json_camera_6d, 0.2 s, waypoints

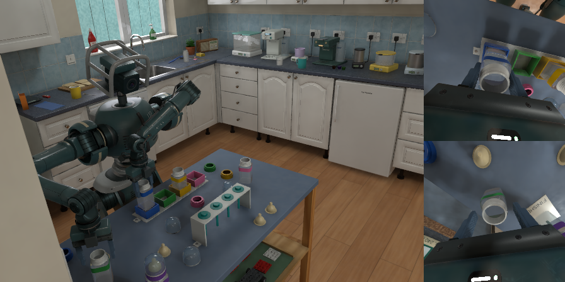R -352 359 1085, 7 90 43, 96 -17 21, 78. L -269 198 1396, 7 90 42, 64 -36 67, 55. Base. Camera 867, -6 -90 -42
{"right": {"position": [-0.352, 0.359, 1.085], "rotation": [-0.261, -0.400, 0.879, 0.963, -0.170, 0.209], "gripper": 0.078}, "left": {"position": [-0.269, 0.198, 1.396], "rotation": [-0.763, -0.227, 0.606, 0.643, -0.363, 0.674], "gripper": 0.055}, "base": [0.000, 0.000, 0.000]}

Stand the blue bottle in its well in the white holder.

{"right": {"position": [-0.350, 0.380, 1.095], "rotation": [-0.262, -0.398, 0.879, 0.963, -0.171, 0.209], "gripper": 0.078}, "left": {"position": [-0.268, 0.213, 1.404], "rotation": [-0.764, -0.226, 0.605, 0.642, -0.364, 0.675], "gripper": 0.052}, "base": [0.000, 0.000, 0.000]}
